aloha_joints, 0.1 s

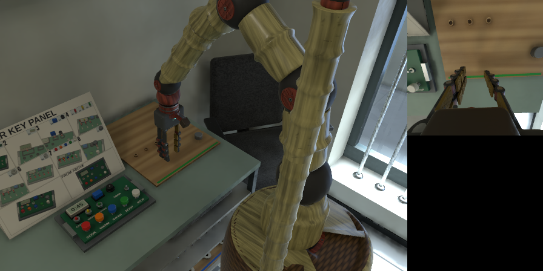R joints 3 10 36 98 1 36 -4, 535 -22 81, -1 1 -100, 0 -100 -1, 45. Torso joints 179. Base. Camera -213 612 946, 53 -57 -63, -72 -70 2
[0.053, 0.183, 0.625, 1.718, 0.021, 0.621, -0.068, 0.34, 0.179, 0.000, 0.000, 0.000]

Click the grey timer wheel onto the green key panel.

[0.145, 0.219, 0.611, 1.674, 0.003, 0.640, -0.147, 0.34, 0.179, 0.000, 0.000, 0.000]
